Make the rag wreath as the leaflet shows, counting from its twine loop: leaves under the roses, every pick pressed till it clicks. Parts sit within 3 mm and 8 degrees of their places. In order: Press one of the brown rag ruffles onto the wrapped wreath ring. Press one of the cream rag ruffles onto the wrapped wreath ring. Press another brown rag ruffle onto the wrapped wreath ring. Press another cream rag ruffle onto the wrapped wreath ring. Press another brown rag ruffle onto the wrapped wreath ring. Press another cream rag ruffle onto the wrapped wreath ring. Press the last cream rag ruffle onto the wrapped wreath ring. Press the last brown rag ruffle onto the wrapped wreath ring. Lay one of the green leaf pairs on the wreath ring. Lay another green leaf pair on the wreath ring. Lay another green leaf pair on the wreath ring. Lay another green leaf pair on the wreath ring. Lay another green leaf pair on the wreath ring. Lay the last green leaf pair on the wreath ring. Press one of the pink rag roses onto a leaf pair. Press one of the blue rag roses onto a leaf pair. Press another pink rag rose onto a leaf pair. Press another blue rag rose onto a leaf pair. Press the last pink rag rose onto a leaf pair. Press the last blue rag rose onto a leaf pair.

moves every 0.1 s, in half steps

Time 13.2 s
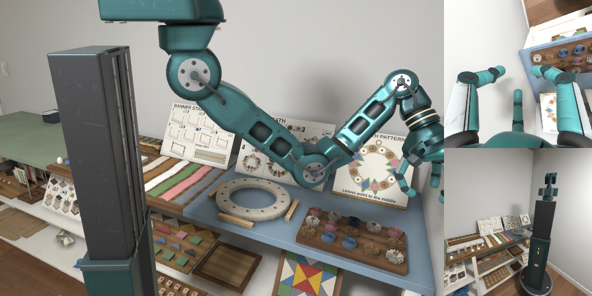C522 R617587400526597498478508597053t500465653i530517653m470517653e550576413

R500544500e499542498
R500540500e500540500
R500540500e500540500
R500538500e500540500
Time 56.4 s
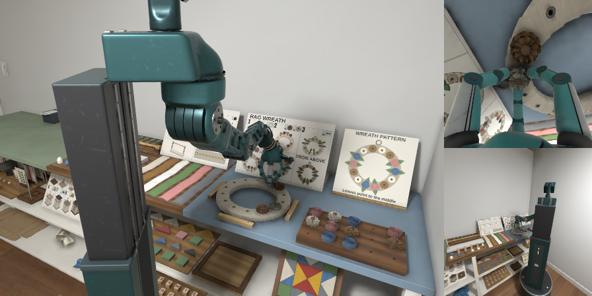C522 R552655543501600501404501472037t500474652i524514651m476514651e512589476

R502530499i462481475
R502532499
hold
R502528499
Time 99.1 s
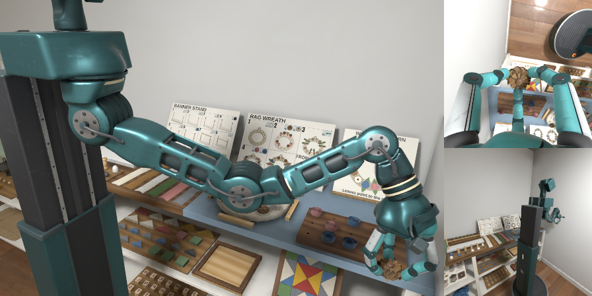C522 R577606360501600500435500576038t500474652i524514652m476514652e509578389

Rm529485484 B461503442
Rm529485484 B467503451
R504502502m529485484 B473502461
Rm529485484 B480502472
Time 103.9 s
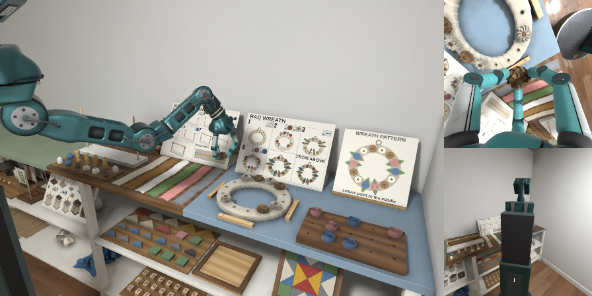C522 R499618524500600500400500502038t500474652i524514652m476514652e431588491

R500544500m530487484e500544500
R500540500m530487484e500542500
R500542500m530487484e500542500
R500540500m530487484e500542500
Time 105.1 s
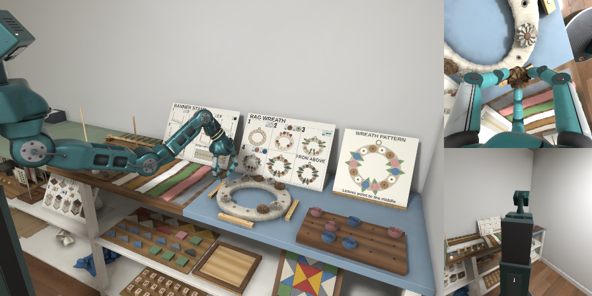C522 R499638524500600500400500502038t500474652i524514652m476514652e432610491

Rm530488484
Rm530488484
R500504500m530488484
R500510497t501521490m530488484
R501516494t501521490m530488484
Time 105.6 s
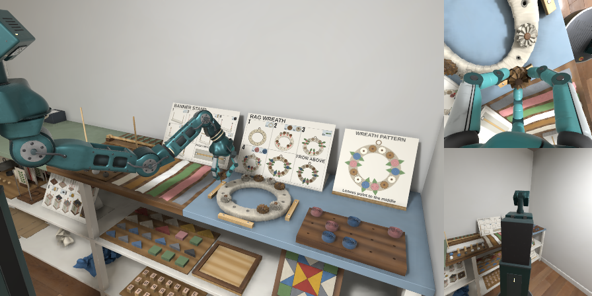C522 R499639524500600500400500502038t500474652i524514652m476514652e431611491

R501518494t501521490m530488484
R501516494498502501500t501521490m530488484
Rm530488484
R500502500m530488484
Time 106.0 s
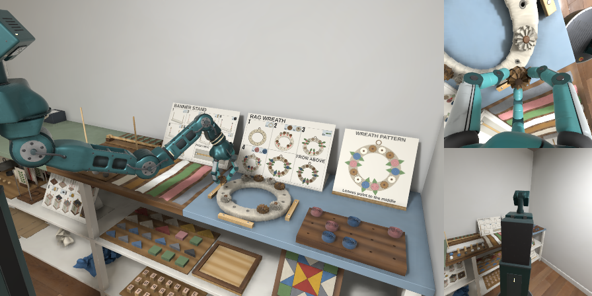C522 R499642523500600500400500503038t500474652i524514652m476514652e431612491

Ri469481481m530488484
R500500500m530488484
Rm530488484
Rm530488484
Rm530488484
Rm530488484
R502504499i469481481m530488484
R505516494i469481481m530488484
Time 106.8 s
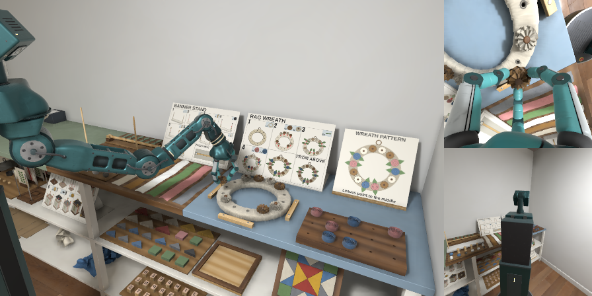C522 R499643523500600500400500503038t500474652i524514652m476514652e431612490

R509530488502500499500i469481481m530488484
R509534488i469481481m530488484
R507532492t501521491i469481481m530488484
R502530496t501521491i469481481m530488485
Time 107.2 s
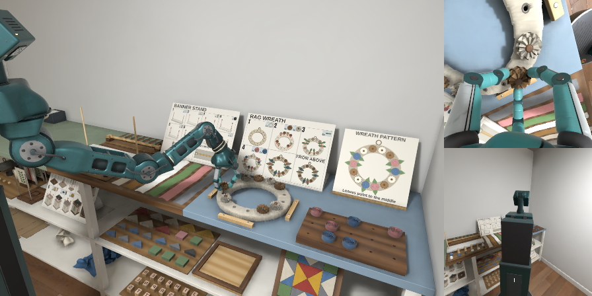C522 R501650521500600500400500503038t500474652i524514652m476514652e431616488

R499526498t501521491i469481481m530488485
R500514500t501521491i469481481m530488485
R500504500t501521490i469481481m530488484
Rt501521490i469481481m530488484
Rt501521491i469481481m530488485
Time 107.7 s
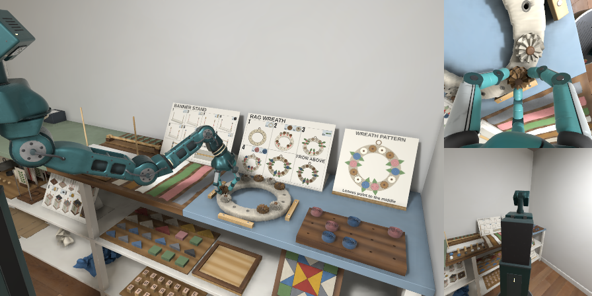C522 R501653520500600500400500503038t500474652i524514652m476514652e430617488

R500504500t501521491i469481481m530488485
R500516500t501521491i469481481m530488485
R500526500t501521491i469481481m530488485
R500524500t501521491i469481481m530488485
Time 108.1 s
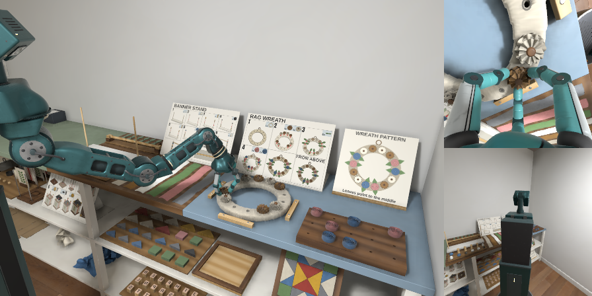C522 R501655521501600500400501503038t500474652i524514652m476514652e430618488

R500526500t501524489i466479478m532487482
R500528500t501527487i463478474m536485478
R500530500t501530484i460476470m539483474
Rt500531483i461477473m538478474
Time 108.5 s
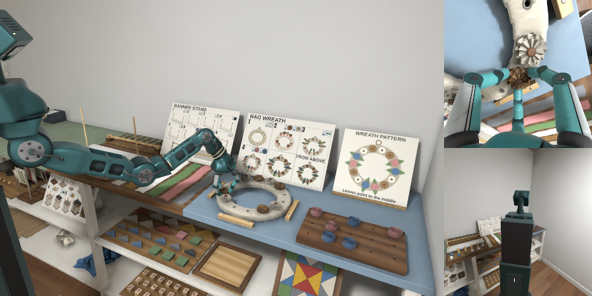C522 R501655521502600501400502503037t500474651i524514652m476514651e429618488

R502524499
R500514500
R500502500
R500492500
R499484498
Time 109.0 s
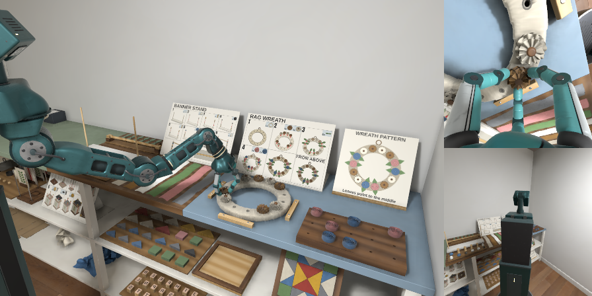C522 R501655521500600500400500503037t500474651i524514652m476514652e430618488

R499482498t500530484i461478473m537479474
Rt500525488i467481480m531482481
Rt500523489i469482482m529483483
Rt500526487i466480479m532481480
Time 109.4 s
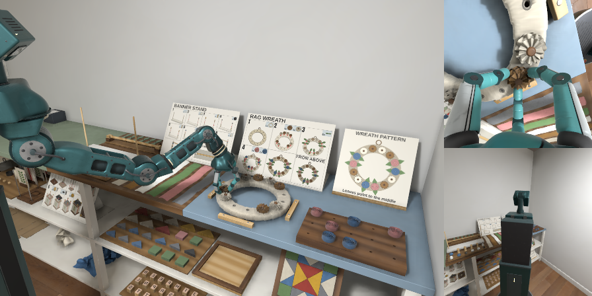C522 R501653520500600500400500502038t500474652i524514652m476514652e430617488

Rt500529485i463478475m536479476
Rt500531483i461477472m538478473
hold
hold
R500508500t500521490i472484484m526485485
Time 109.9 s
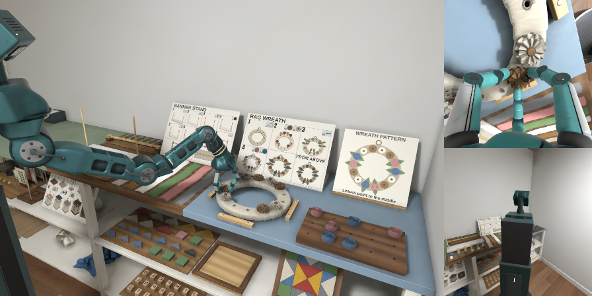C522 R501653520500600500400500503038t500474652i524514652m476514652e430617488

R500518500t500505498i493496498m507496498
R500514500t500499500i500500501m499500500
R500500500t500499500i501500500
R500490500t500498500i501500500m499501500
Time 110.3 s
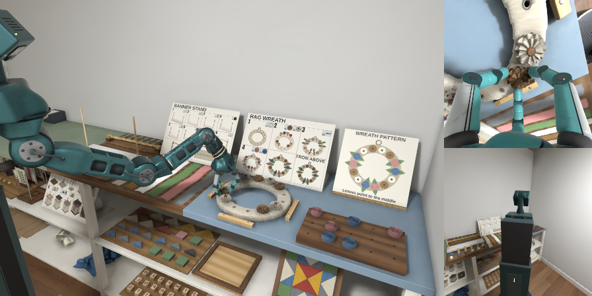C522 R501655520500600500400500503043t500472652i526515653m474515652e430618488

R501474502t500498499i501501499
R500454500500498497500t500495500i504502499m496502500
R499440498501494494500
R503426500501490489500t500496501
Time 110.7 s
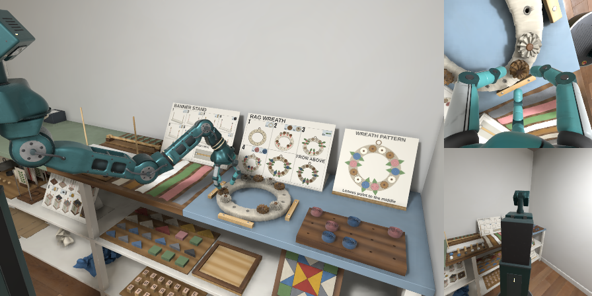C522 R501644520504600501400504500051t500467652i530517652m471517652e431616488

R509420505503488485500
R524436514503486485500
R537458522503488485500t500499500
R539480521501492489500
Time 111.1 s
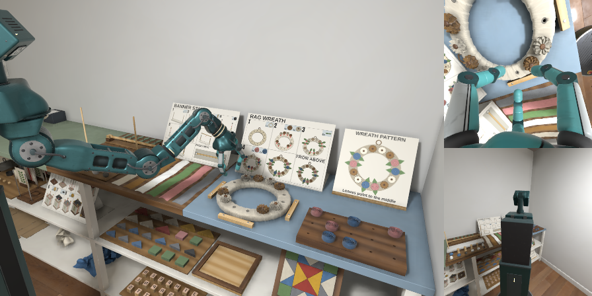C522 R507632524515599504402515491053t500465652i530518652m470517652e432611490

R529494515501494492500
R516498508
hold
R500500500
hold
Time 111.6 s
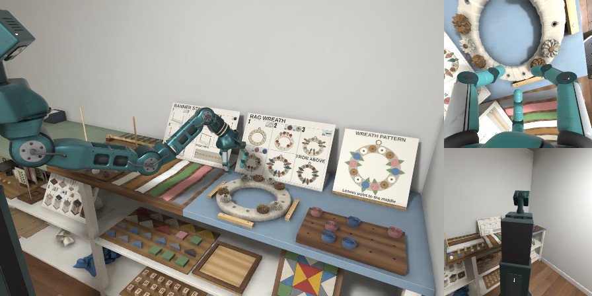C522 R510631525517598505402518489053t500465652i530518652m470517652e433609490

B499500501
B493500510
B481500526
R492496503 B469499539
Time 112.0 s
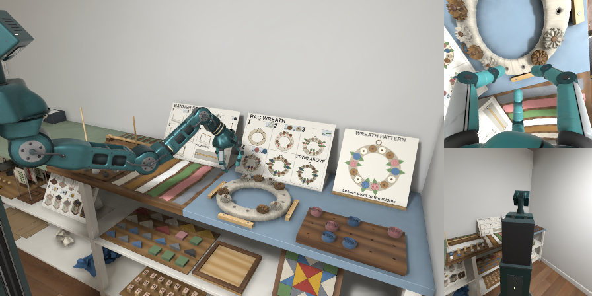C522 R503633533516598506403517484053t500465652i530518652m470517652e427609493

R487492503 B460499544
B457499548
R499498496500500500500 B459499547
B467500539
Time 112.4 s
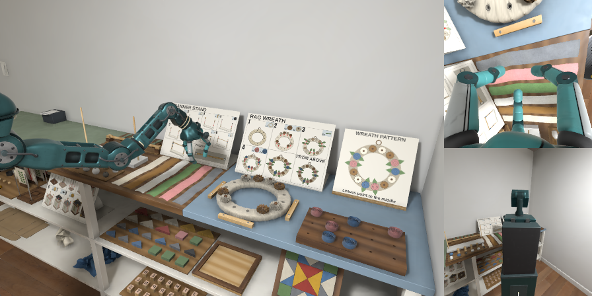C522 R467631551516598508407518468053t500465652i530518652m470517652e401609499

B479501523
R508504501 B493501508
B503501506
B510501518
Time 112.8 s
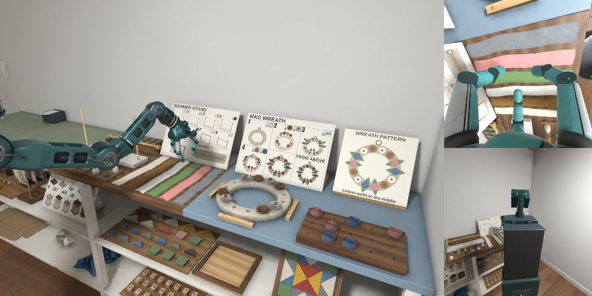C522 R459631553516598509408518464053t500465652i530518652m470517652e394608499

B515502533
R496500505 B520502546
B524503555
B528503562
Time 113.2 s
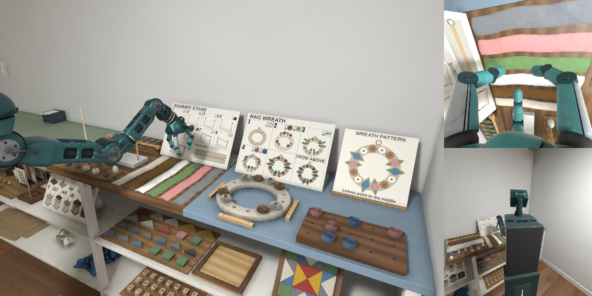C522 R450631574514598511413518454053t500465652i530518652m470517652e392608512

R501502502 B532503567
B535504572
R498500501 B537504577
R495500504 B538504577
